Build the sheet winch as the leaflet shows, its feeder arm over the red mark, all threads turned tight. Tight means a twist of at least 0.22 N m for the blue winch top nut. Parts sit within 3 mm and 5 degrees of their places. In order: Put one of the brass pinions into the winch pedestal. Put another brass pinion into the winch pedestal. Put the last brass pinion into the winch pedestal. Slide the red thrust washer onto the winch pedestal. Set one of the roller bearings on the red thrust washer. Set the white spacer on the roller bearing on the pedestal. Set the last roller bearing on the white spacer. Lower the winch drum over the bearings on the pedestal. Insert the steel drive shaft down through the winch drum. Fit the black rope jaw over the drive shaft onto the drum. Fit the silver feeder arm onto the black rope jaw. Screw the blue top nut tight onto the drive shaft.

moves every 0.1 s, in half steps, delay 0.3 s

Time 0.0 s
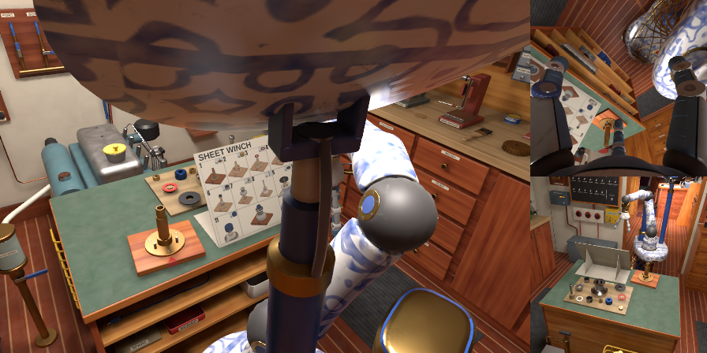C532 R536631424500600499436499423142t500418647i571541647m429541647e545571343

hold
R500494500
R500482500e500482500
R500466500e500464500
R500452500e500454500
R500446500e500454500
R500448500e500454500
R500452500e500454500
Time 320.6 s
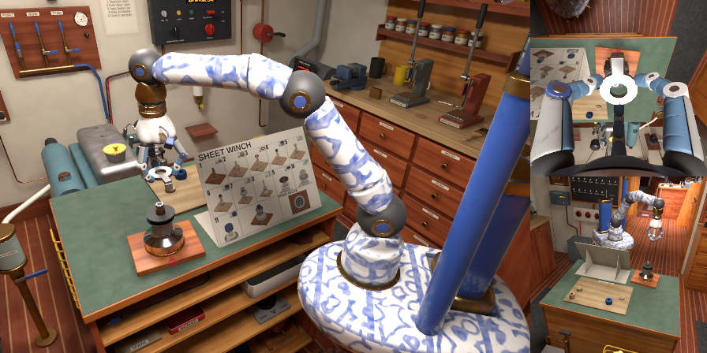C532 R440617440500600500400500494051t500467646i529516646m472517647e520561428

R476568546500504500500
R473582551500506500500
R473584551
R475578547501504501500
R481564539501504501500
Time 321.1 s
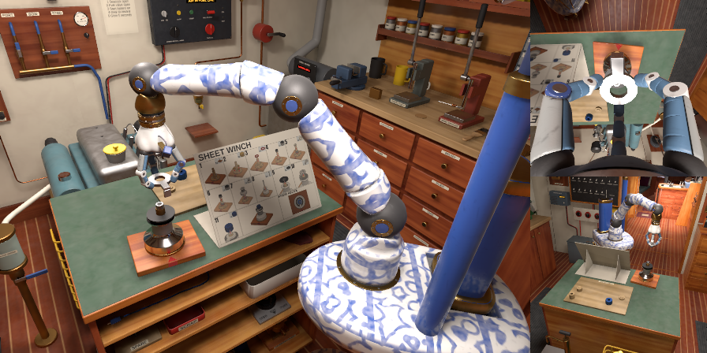C532 R436627447500600499400500496051t500467646i529516646m472517647e516565431

R487550528
R493534517501502501500
R497522508
R499510501m516490494
hold
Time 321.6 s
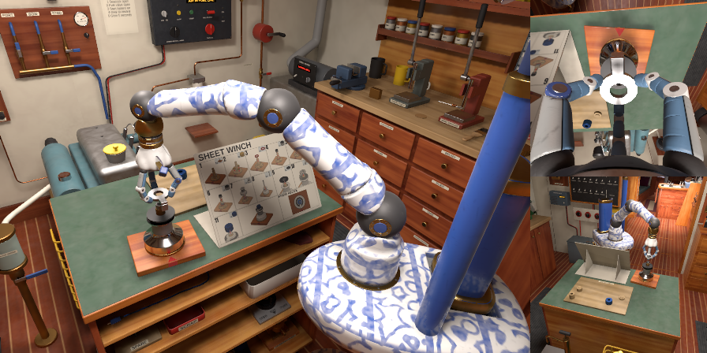C532 R431645457500600500400500500051t500467646i529516646m472517647e509574436

hold
R500498500
hold
R500504500499502499500
R500510500499506499500
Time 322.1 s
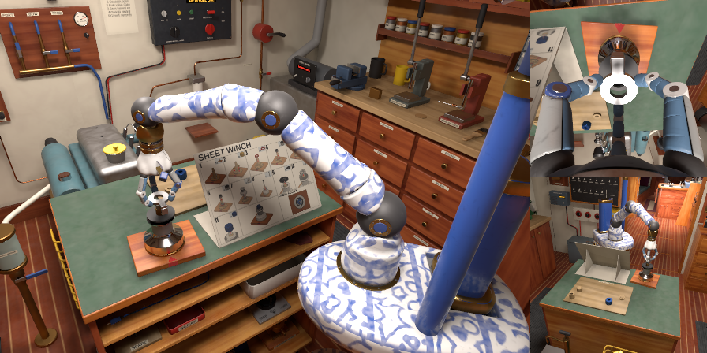C532 R430649459500600500400500500051t500467646i529516646m471516647e508575437

R499524501
R500536500499502499500
R500540500
R500534500
R500524500
R500518500t500510497i487493496m513493496
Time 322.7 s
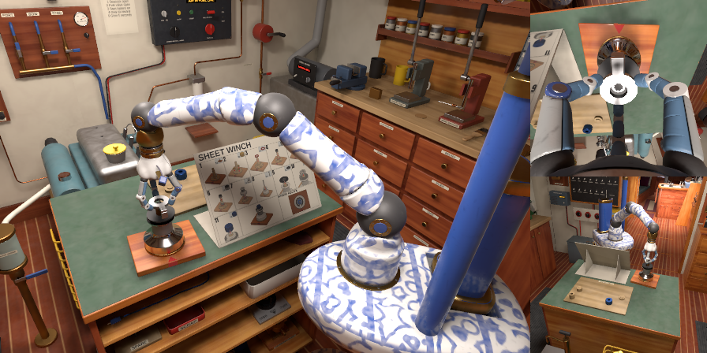C532 R430653459501600499400501503051t500467646i529516646m471516647e507576437

Rt500503499i496498499m504498499
Rt500499500i501500500m499500500
Rt500499500i501501500m499501500
R500500500t500498500i501501500m498501500
Rt500498500i501501500m498501500
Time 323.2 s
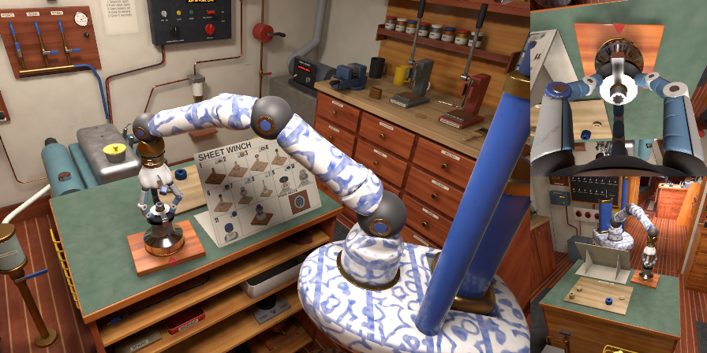C532 R430660459501600499400501503051t500466646i529517647m471516647e506578438

Rt500497500i502501500m497502500
Rt500498500
Rt500499500m497502500
hold
hold
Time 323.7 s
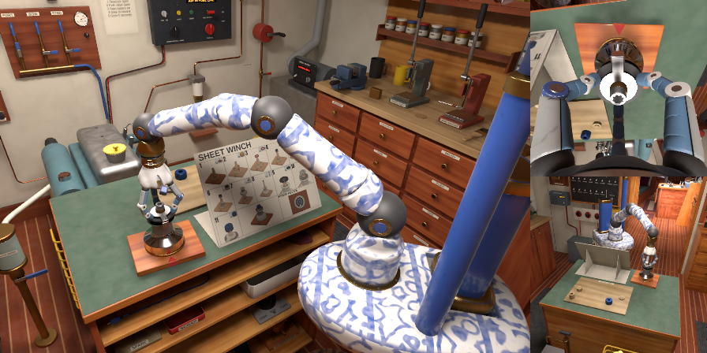C532 R430660459501600499400501503057t500463647i532518647m469518647e506578438

hold
Rm499500500
hold
R497498497m501500500
Rm501500500
R499498499
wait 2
R500490500
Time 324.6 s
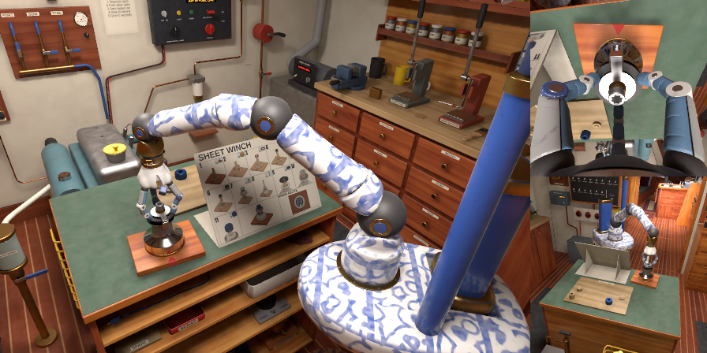C532 R430660458501600499400501503061t500462647i533519647m466520647e505578437

R500478500
R506462497500496500500
R510448493500492500500
R518426490501486501500
R523410484501480501500
R529398482500476500500
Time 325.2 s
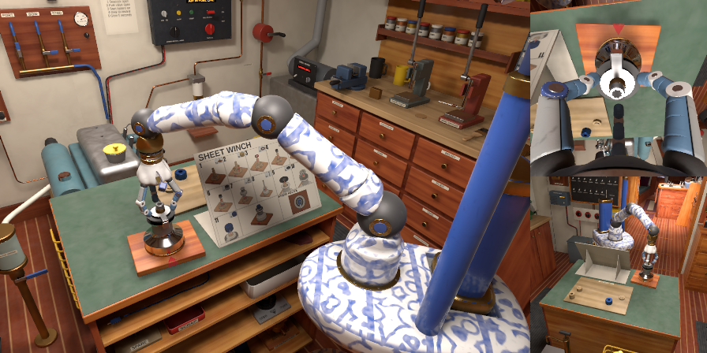C532 R430655458501600499400501502061t500462647i533519647m467519647e506577437

R531394480500476500500t500503500i498499500m503498500
R529400482500476500500i495498499m505497499
R526410484501478499500t500502500i498499500m502499500
R522424486501482499500
R516442488499486499500
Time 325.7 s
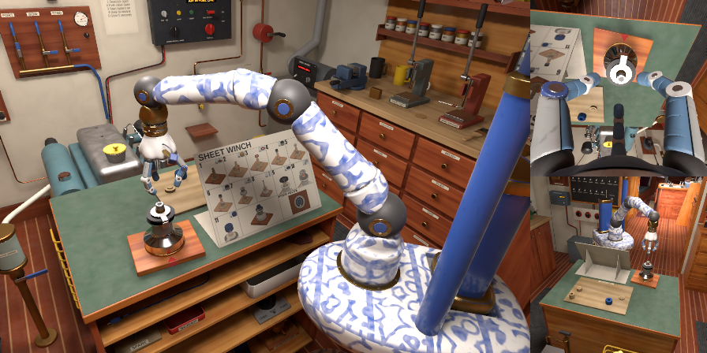C532 R436632454499600500401499485060t500462647i533519647m467519647e515567435

R512460492499490499500
R506478497
R503490497500498500500
R501496499
hold
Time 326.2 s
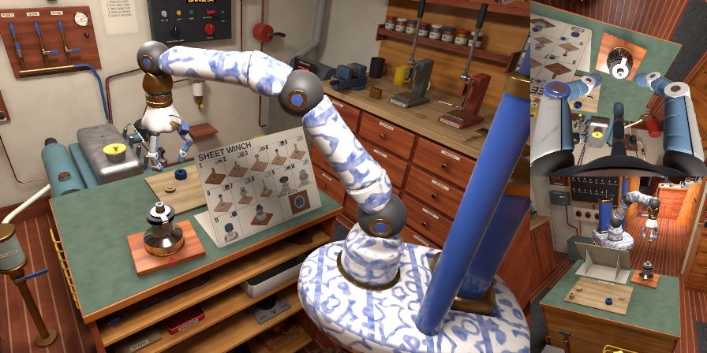C532 R441614451500600500405500470055t500464646i530518647m469518647e520562433

hold
hold
B497497501
B493492502
B487487503
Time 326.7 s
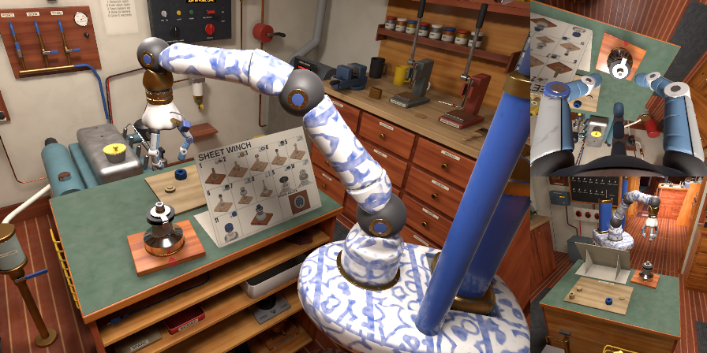C532 R441613451500600500405500469055t500464646i531518647m469518647e520562433

B482482504
B477477506
B474472507
B470468508
B467465509
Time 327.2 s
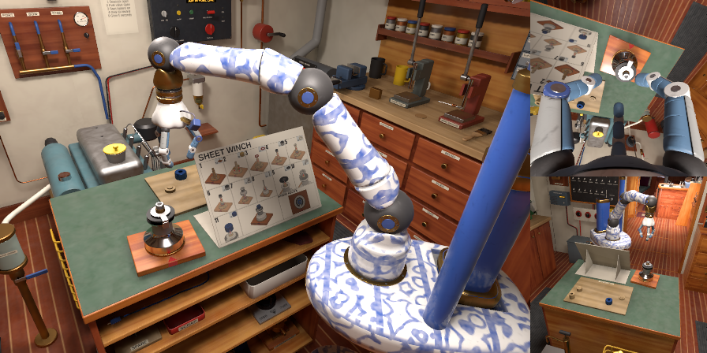C532 R448613454500600500405500468055t500464646i531518647m469518647e526562436

B465463509
B463461510
B463461510
B463461510
B465462509
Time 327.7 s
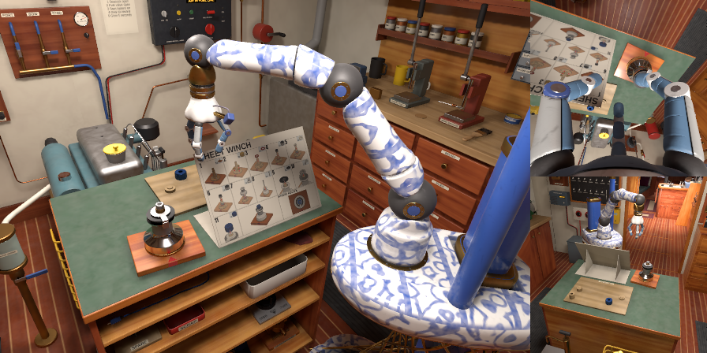C532 R466613464500600500406500465055t500464646i531518647m469518647e544562448

B466464509
B468467508
B472471507
B476475506
B481480505
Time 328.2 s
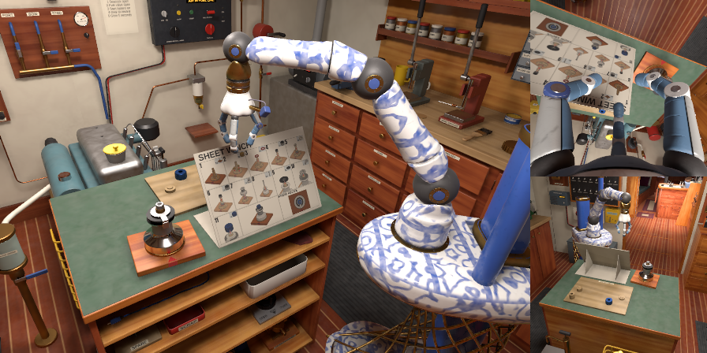C532 R487613476500600500408499462055t500464646i531518647m469518647e565562463

B485484504
B491490503
B495495502
B498496502
B497491504
